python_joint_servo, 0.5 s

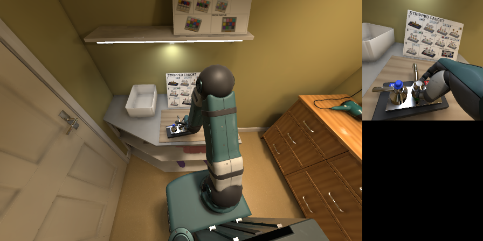R joints -1 33 136 -35 42, 532 45 105, 24 41 -88, 86 -51 0, 12, tips 12 28 124, 15 64 125, 7 45 64. Torso joints 655. Base. Head -12 52. Camera 14 157 821, 61 -13 -78, -21 -98 0
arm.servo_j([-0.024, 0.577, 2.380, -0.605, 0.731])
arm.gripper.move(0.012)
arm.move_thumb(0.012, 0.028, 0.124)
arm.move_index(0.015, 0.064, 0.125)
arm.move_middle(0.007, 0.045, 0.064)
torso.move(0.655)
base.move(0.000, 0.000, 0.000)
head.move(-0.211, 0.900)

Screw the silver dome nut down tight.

arm.servo_j([-0.023, 0.578, 2.377, -0.604, 0.730])
arm.gripper.move(0.017)
arm.move_thumb(0.012, 0.025, 0.124)
arm.move_index(0.015, 0.068, 0.125)
arm.move_middle(0.007, 0.044, 0.065)
